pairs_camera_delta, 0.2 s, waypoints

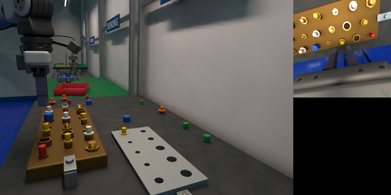R -264 6 488, -3 97 23, 40 22 -89, 26. Base. Camera 256, 3 -97 -23

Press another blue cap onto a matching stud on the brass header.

position x=+0 y=-3 z=-1 rotation rx=-0.3 ry=+0.0 rz=-0.2
